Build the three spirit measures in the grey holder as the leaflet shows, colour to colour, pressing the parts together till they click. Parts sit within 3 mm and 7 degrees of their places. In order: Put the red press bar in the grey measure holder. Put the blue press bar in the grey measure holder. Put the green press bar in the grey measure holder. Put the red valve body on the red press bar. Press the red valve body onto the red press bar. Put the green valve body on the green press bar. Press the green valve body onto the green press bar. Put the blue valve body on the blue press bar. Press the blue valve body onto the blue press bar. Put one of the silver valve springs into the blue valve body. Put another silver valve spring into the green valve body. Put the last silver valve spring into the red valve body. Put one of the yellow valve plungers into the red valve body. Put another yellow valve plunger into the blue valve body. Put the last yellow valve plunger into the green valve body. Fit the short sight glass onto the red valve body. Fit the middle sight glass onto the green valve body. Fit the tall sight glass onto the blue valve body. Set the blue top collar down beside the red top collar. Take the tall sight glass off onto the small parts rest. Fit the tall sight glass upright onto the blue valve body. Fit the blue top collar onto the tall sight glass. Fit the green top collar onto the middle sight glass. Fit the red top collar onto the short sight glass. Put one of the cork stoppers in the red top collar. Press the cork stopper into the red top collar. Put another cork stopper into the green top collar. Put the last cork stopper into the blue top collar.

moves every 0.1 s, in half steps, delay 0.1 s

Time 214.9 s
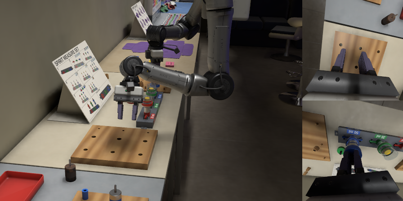C521 R509633700500600500520500402011e551592770 L483634559495590457401500512037e564611591

R501522501
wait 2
R503506500
R503492500
R500478500
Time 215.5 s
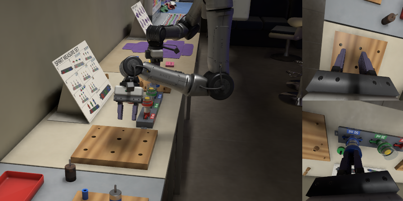C521 R509633700499600500520500402011e552592770 L483634559495590457401500512037e564611591

R499468501
R499478501
hold
hold
